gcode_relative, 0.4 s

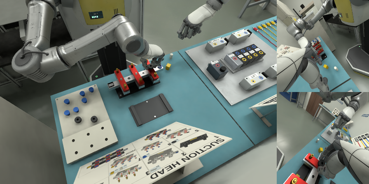R 472 150 96, 0 -1 -100, -23 97 -1, 19, tips 16 32 134, 25 67 135, 6 68 135, -11 46 60. L 392 353 152, 0 0 -100, -18 98 0, 28, tips 15 -20 122, 16 -82 123, 7 -47 80, -11 -43 71. Base. Camera 911 -21 642, -50 13 -86, 25 97 0

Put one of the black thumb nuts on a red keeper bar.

T1 G91 G1 X0.0 Y0.2 Z3.9 A0.1 B0.1 C-1.0 S4.4
T1 M100 (thumb) -1.1 -3.8 1.3
T1 M100 (index) -0.3 2.2 0.5
T1 M100 (middle) -0.2 2.3 0.8
T2 G91 G1 X0.4 Y0.3 Z-0.2 A0.0 B0.0 C0.0 S28.2
